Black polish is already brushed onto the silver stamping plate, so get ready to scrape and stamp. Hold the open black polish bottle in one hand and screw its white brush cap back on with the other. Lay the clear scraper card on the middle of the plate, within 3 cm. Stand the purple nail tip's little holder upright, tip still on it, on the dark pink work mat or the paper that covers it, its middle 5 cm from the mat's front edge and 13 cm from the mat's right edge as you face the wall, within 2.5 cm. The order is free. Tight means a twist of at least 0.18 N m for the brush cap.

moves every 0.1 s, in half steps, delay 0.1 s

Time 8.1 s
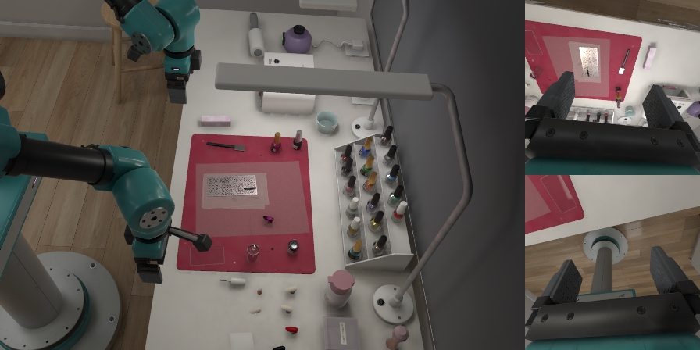C553 R462723364500600501494501400094 L465708470500600500505500600094

hold
L509508492500502500500
L523522480500504502500
L541538463501508504500
L557554450501512504493
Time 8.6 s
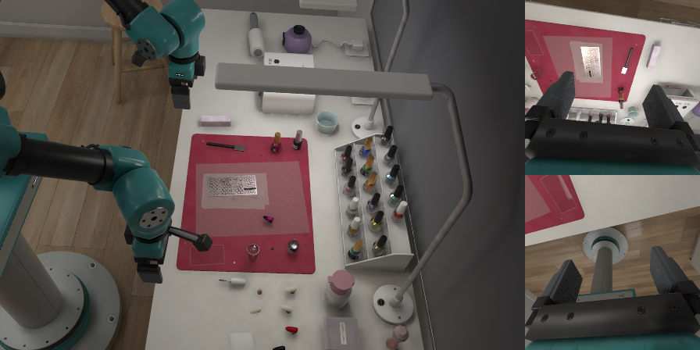C553 R462723364500600501494501400094 L470712465499600501508500600094

L567564440500512502500
L571568438502512502484
L562562447500512502500
L552556457500510502481
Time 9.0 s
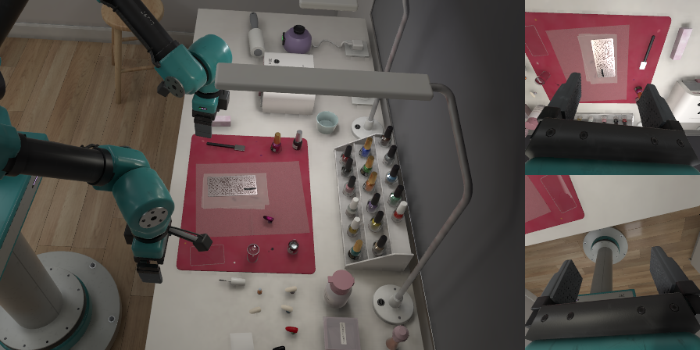C553 R462724364500600501494501400094 L485726453496600502518499598073

L541548465500506500500
L537544468500504498481
L538540470500506498500
L537542468500506500483
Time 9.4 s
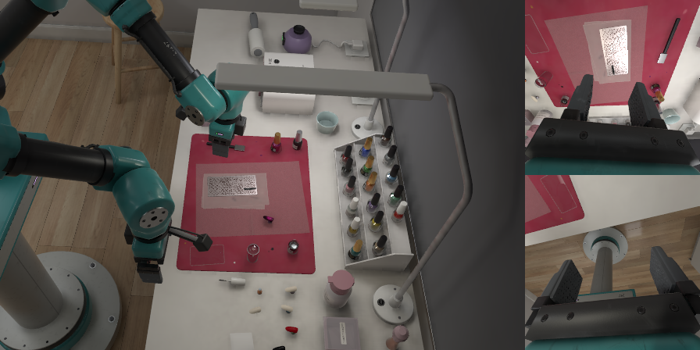C553 R462723364500600501494501400094 L494736445496600502522499597045

L541550465500506500500
L546558460498506498496
L555570452497506496500
L562582447499506496500
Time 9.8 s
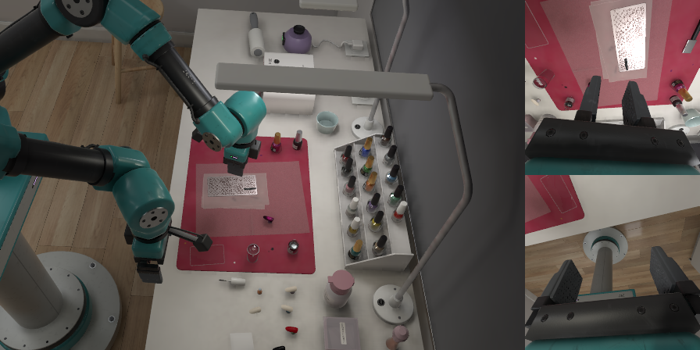C553 R462723364500600501494501400094 L504749437497600501527500596032

L562588445499506496500
L558582448497506496500
L548566460497506496500
L534546472499504496500
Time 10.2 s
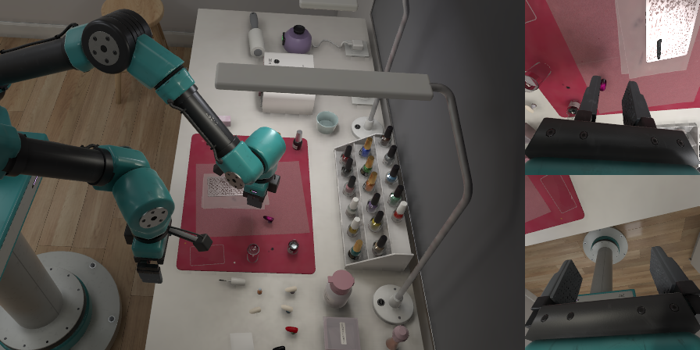C553 R462723364500600501494501400094 L516766426498600500531500595032

L520524485499502496500
L507508495
hold
L500500500
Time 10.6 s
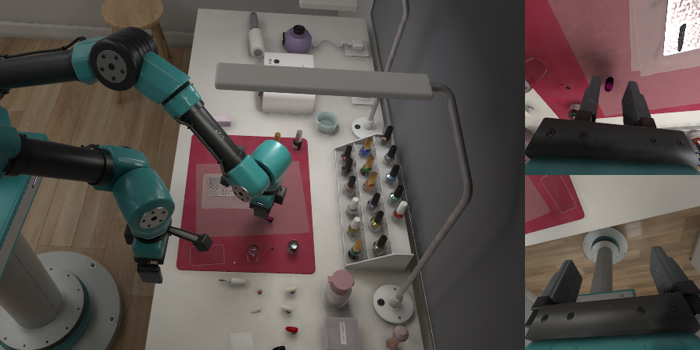C553 R462723364500600501494501400094 L519769424500600500532500595032

hold
L508508497
L519518493
L523530490
L521536491500502500497
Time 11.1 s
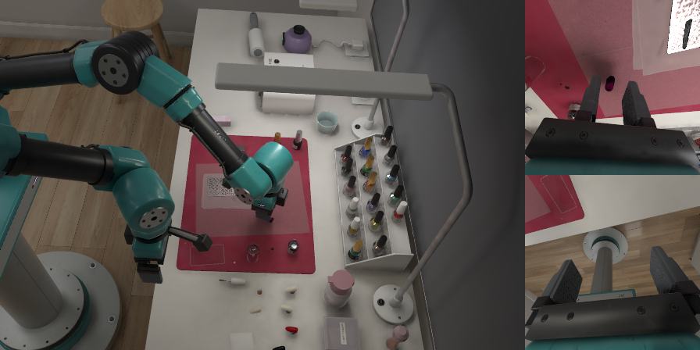C553 R462723364500600501494501400094 L521772423500600500532500595032

L513536494
L506532499
L502520500
L500508500
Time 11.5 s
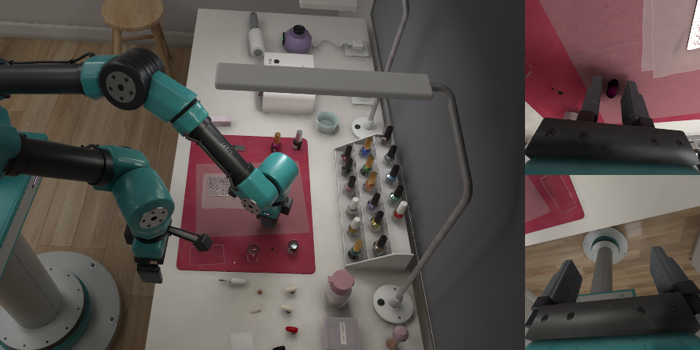C553 R462723364500600501494501400094 L524779422500600500533500594029

L500500500
hold
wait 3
L500504500
L500508500
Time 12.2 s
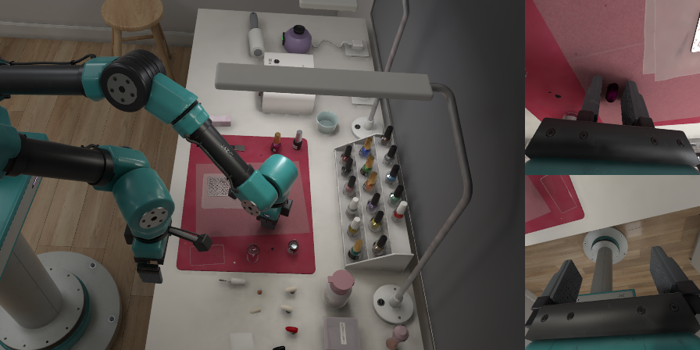C553 R462723364500600501494501400094 L524780422500600500533500594029

L500510500
L500510500
L500500500
hold
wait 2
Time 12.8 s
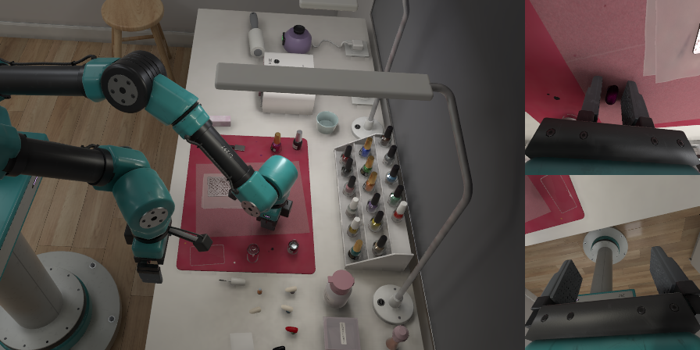C553 R462723364500600501494501400094 L524781422500600500533500594029

hold
hold
hold
L500498500500500500481
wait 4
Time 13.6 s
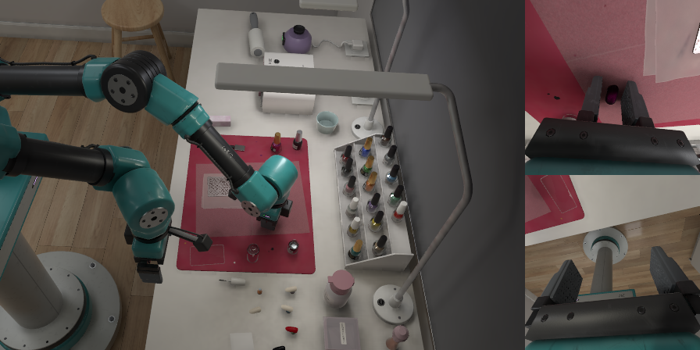C553 R462723364500600501494501400094 L524781422500600500533500594024

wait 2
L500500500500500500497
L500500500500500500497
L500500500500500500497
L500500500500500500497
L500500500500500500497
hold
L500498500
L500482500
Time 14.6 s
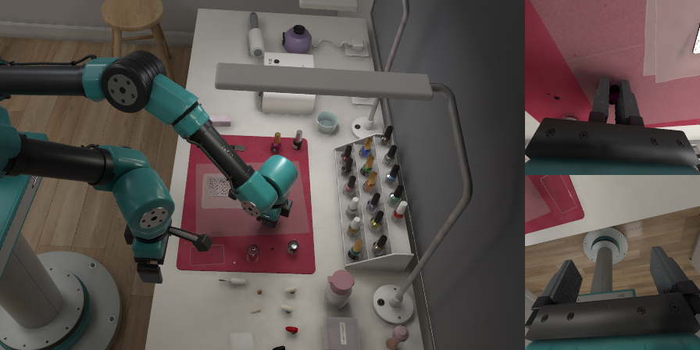C553 R462723364500600501494501400094 L524780422500600500533500594012

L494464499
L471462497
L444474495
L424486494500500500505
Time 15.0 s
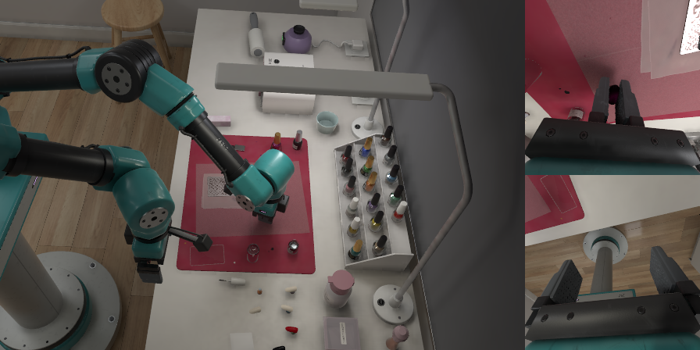C553 R462723364500600501494501400094 L518774421500600500533500594013

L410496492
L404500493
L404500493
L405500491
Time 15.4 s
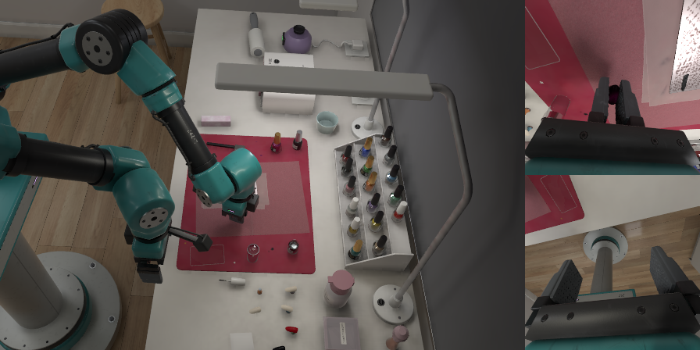C553 R462723364500600501494501400094 L497773420501600500533500594013

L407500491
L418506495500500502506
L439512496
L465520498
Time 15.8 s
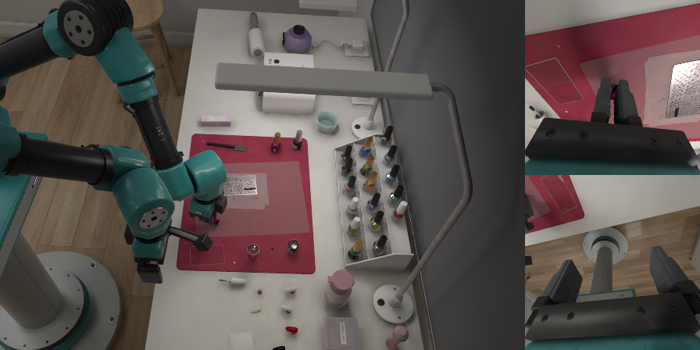C553 R462723364500600501494501400094 L480774418500600500533500594009

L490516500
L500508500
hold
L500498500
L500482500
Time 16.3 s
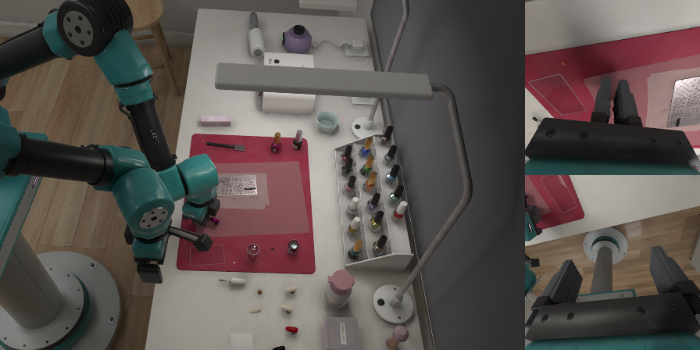C553 R462723364500600501494501400094 L478776418500600500533500594009

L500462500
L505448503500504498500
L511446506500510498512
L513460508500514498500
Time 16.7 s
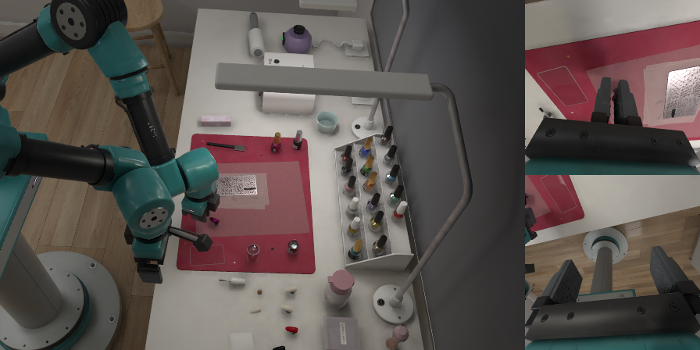C553 R462723364500600501494501400094 L479768418501600500535500594009

L513482508500514498521
L511500508500514500500
L511510508500514500500
L511522508500512502500
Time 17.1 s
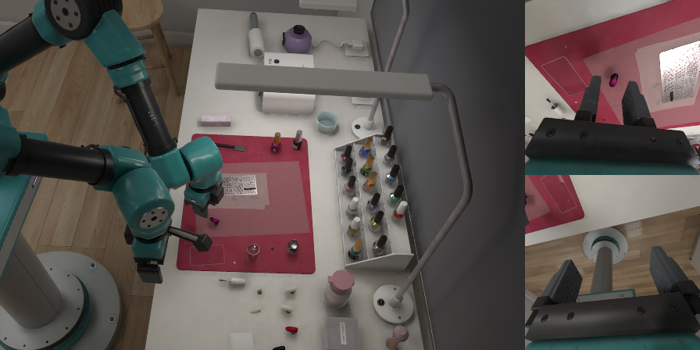C553 R462723364500600501494501400094 L482765420501600500545500589032

L513528508501510504500
L509518505500506502500
L502506502
hold
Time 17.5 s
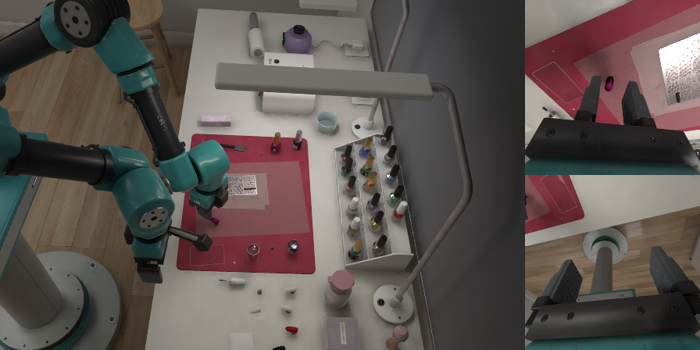C553 R462723364500600501494501400094 L484769421500600500550500586032

L500500500
L500502500
L509510492
L518522487
L520532485500498500500
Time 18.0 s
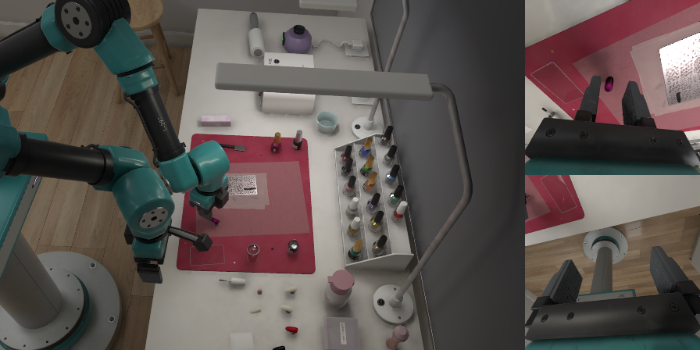C553 R462723364500600501494501400094 L485770420500600500550500586032

L514536490500498500497
L509534492
L504530497
L500516500
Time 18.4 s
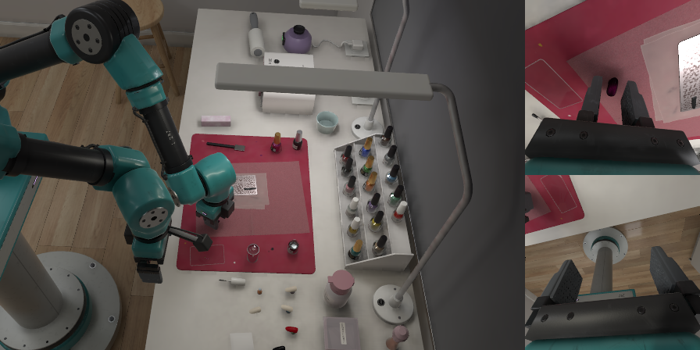C553 R462723364500600501494501400094 L488778418500600500550500587029

hold
L500500500
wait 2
L500504500
L500508500
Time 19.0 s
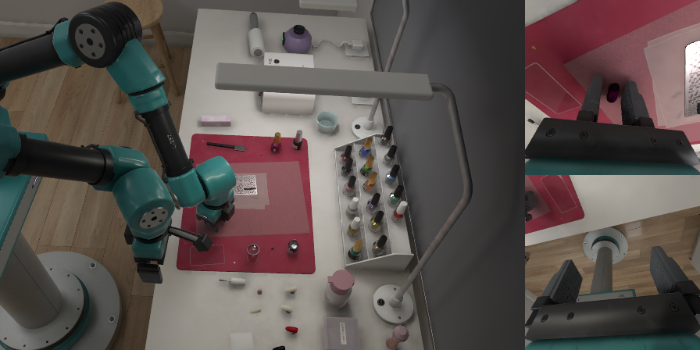C553 R462723364500600501494501400094 L488779418500600500550500587029

L500510500
L500510500
L500510500
L500500500
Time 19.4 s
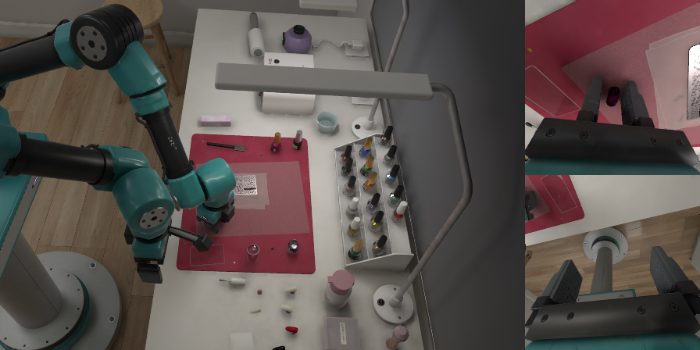C553 R462723364500600501494501400094 L488781418500600500550500587029

hold
hold
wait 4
L500498500500500500481
hold
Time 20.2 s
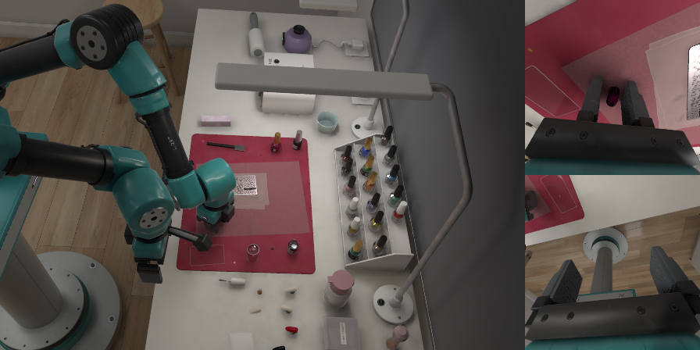C553 R462723364500600501494501400094 L488781418500600500550500587025

hold
hold
L500500500500500500496
hold
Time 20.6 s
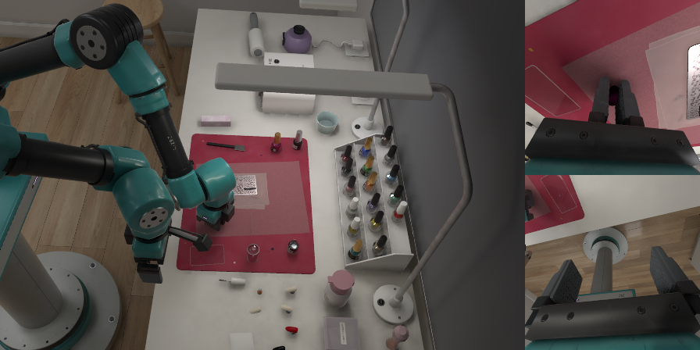C553 R462723364500600501494501400094 L488781418500600500550500587012

hold
L500484500
L498466500
L480462499
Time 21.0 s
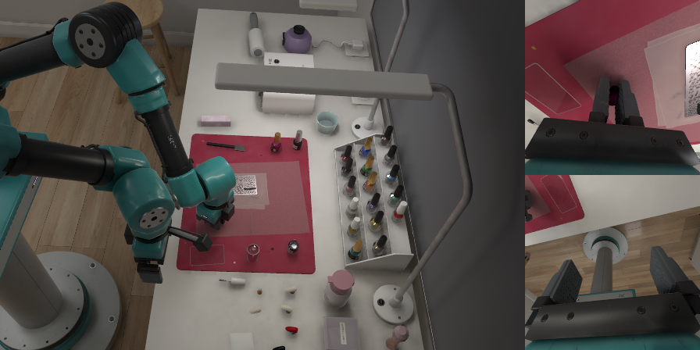C553 R462723364500600501494501400094 L488777418500600500550500587012

L459474497
L453492496
L457512497
L476526500
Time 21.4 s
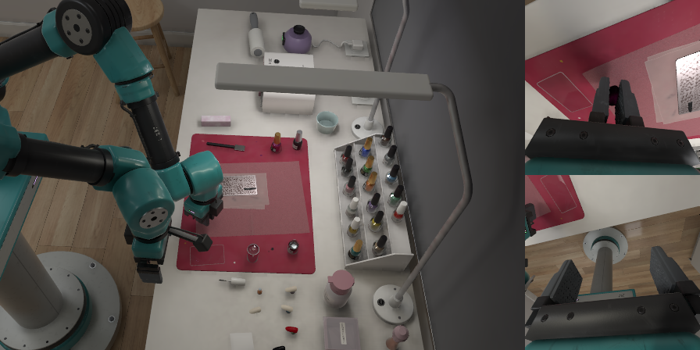C553 R462723364500600501494501400094 L479775418500600500550500587012

L492530499
L498526500
L500518500
hold
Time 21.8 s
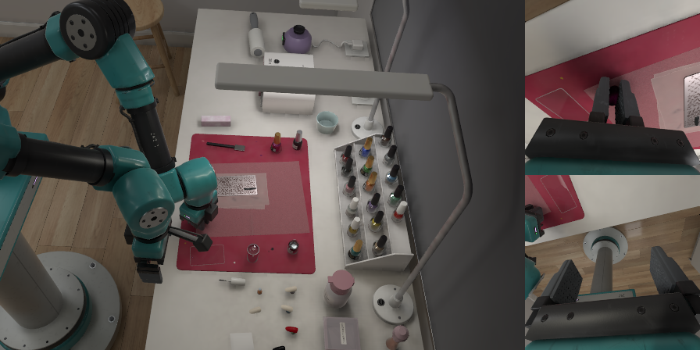C553 R462723364500600501494501400094 L478780418500600500550500587012

hold
hold
L500500500500500500518
hold
hold
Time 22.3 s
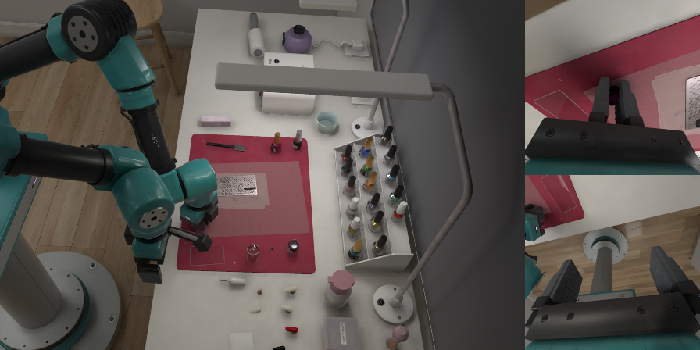C553 R462723364500600501494501400094 L478780418500600500550500587018

hold
hold
hold
R506508509500498500500 L500488500
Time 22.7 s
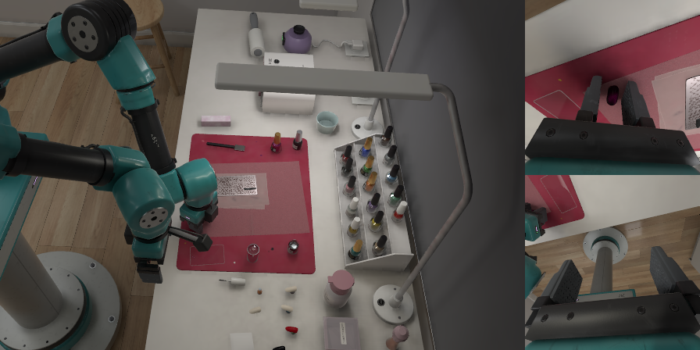C553 R462723364500600501494501400094 L478780418500600500550500587030

R514520524500496500500 L500466500
R523536539500494498493 L503448506498494502500
R530548550500492498500 L505440515496482503500
R530548550500490498483 L508446527493468505500
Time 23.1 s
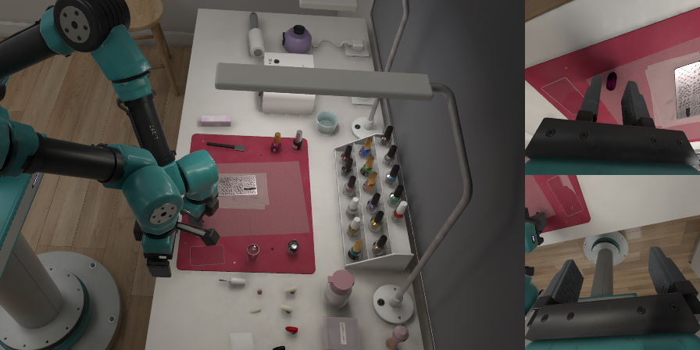C553 R467731371501600500498500400087 L478770419499600498544502590030

R525540541500492498500 L514460536487456510500
R519534529500496500481 L517470544484448511500
R514528522500498500500 L515474544484448511500
R511524520500496500481 L516472546482448513500
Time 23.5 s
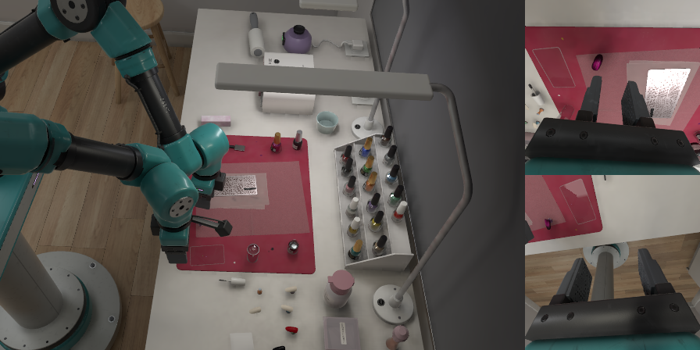C553 R471739379501600500502500400059 L481763428495599486509514599030

R511524518 L515474544482448513500
R511526518500496500481 L517474544482450513500
R513528520 L517474544480450513500
R517536528500496500483 L519476543478450514500
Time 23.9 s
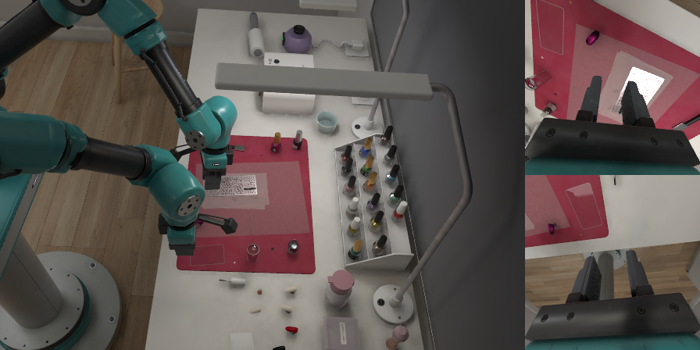C553 R474744383501600500505500400031 L485757438494595469469527591030

R520548533500496500500 L519478543478450514500
R523564541500494500500 L520478545476450514507
R527574544500494500500 L519476543476452514500
R525570541500496500500 L519480543474452516511
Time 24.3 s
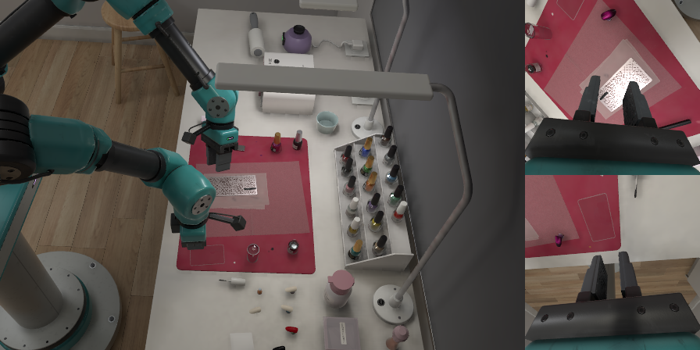C553 R479757391500600500509500400020 L489752447499588452435536566037

R519552531500496500500 L520480545474452514500
R511530518 L520480547474454514503
R505512507 L522482547472454515500
L522484545470454515500
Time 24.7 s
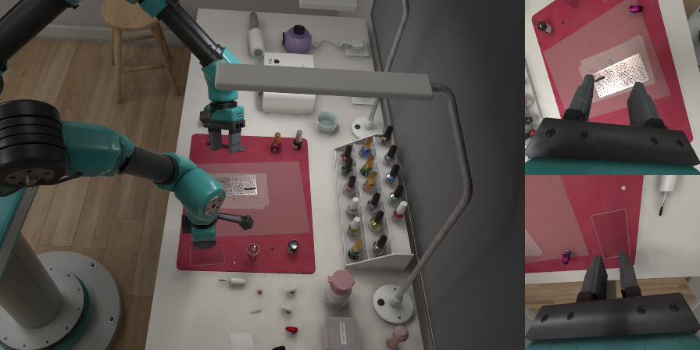C553 R482765396500600500511500401020 L493748458510577437412537531048

L520484547468454515500
L522484549468454515500
L522484549468456515500
L523486551466456516500
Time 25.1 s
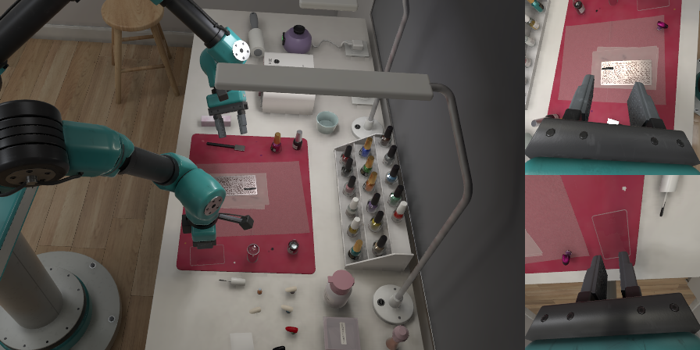C553 R482765396500600500511500401020 L498744468526562426405529490048

L523486551466458514500
L523486553466458514500
L523488553465458512500
L522490549467462511500
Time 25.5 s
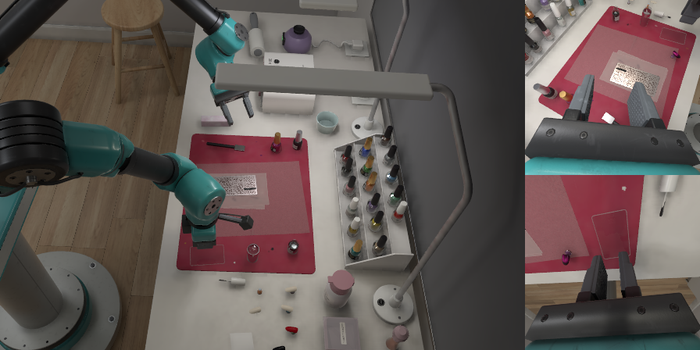C553 R482765396500600500511500401020 L503742479546546424412512454048

L517492540471470509500
L510494527481480505500
L504498512
hold
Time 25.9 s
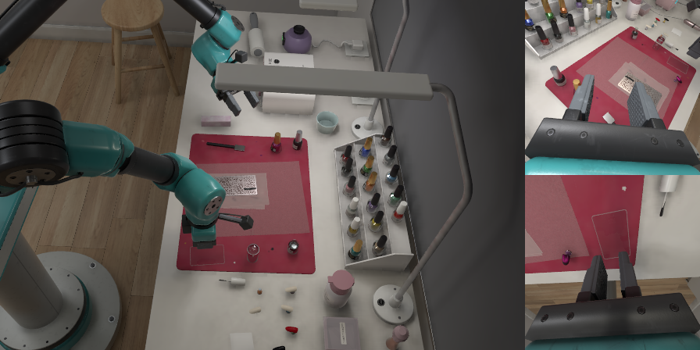C553 R482765396500600500511500401020 L505740485555538426420500440048

L500500500500500500500
hold
R510506500
R527516502
R545526503
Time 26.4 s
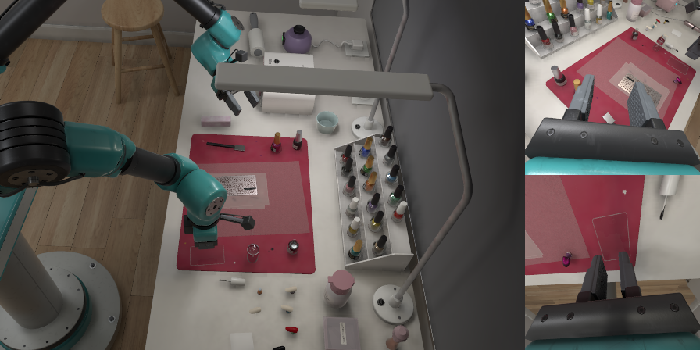C553 R485767396500600500511500401020 L505740485555538426420500440048

R559536504
R563540504
R558540505500500502500
R543538505
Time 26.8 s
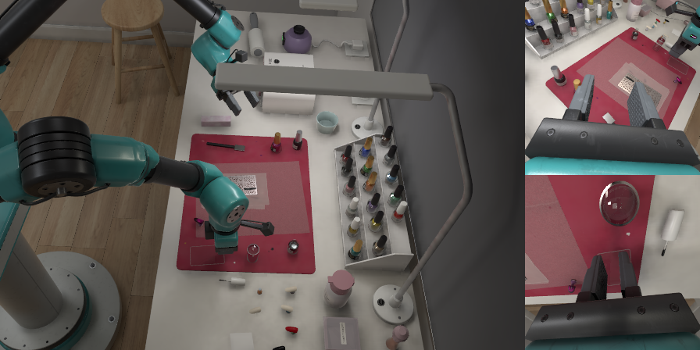C553 R497775397499600500511500401020 L505740485555538426420500440048

R521534503
R506524499
hold
R500502500
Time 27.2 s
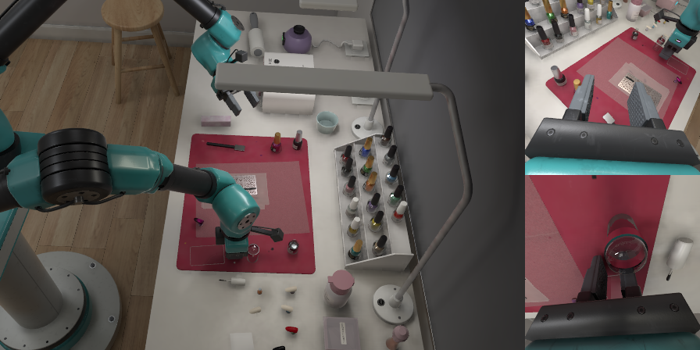C553 R500780397499600500511500401020 L505740485555538426420500440048

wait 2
R500502500
R500506500
R500508500
R500508500
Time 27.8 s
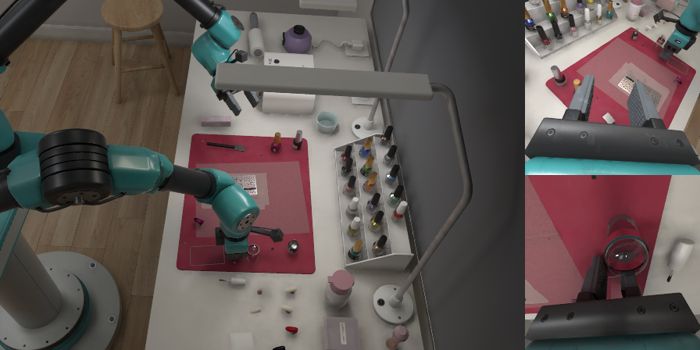C553 R500781397499600500511500401020 L505740485555538426420500440048

R500508500
R500500500
hold
hold
hold
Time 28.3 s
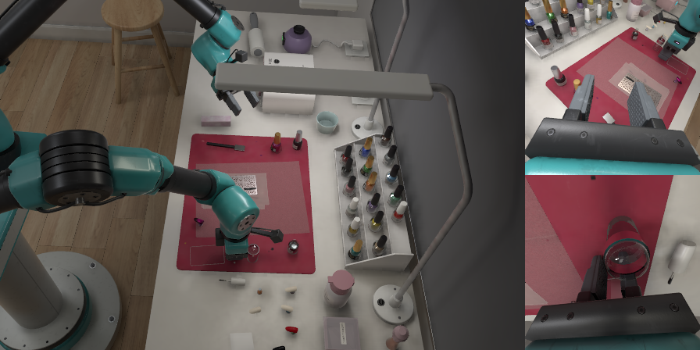C553 R500781397499600500511500401020 L505740485555538426420500440048

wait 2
R488502498
R473502496
R459504497
R451504496500500500500
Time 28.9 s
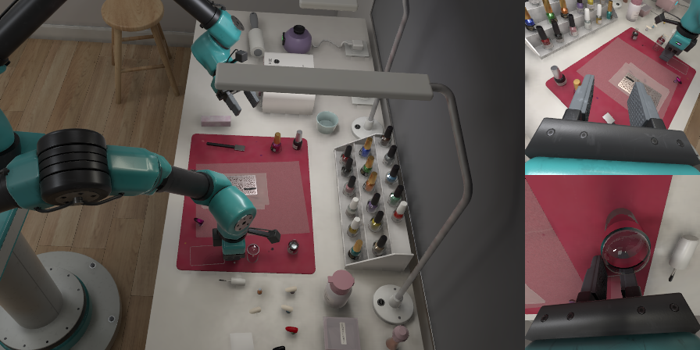C553 R497781397500600500511500401020 L505740485555538426420500440048

R446504495
R446504495
R455504495
R461502494498500502503
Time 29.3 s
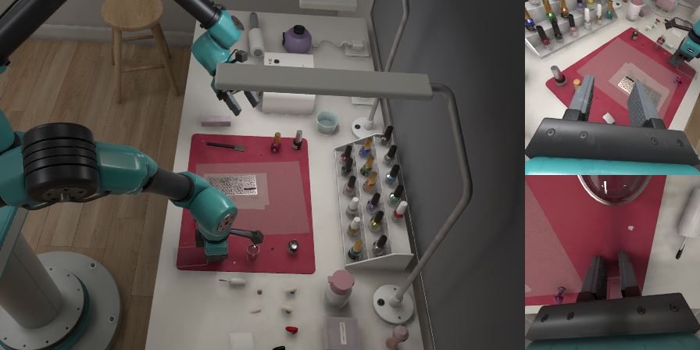C553 R486781396500600500511500401020 L505740485555538426420500440048

R475488496
R482474499500500500512
R471476497
R452490494500500500515
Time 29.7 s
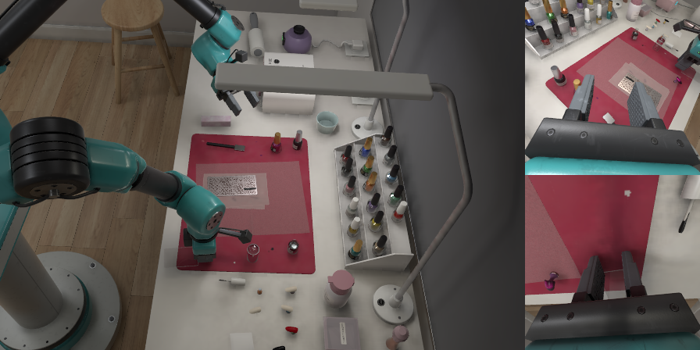C553 R480778395500600500511500401034 L505740485555538426420500440048

R442498493
R440500494500500500516
R440500494
R444502495500500500511
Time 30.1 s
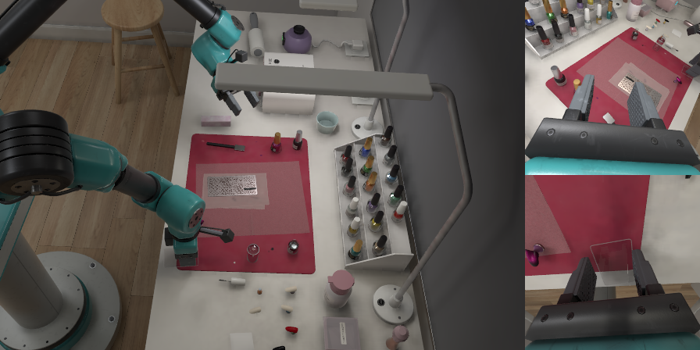C553 R468777394500600500511500401059 L505740485555538426420500440048

R453506496
R461514496
R479522497
R491526497
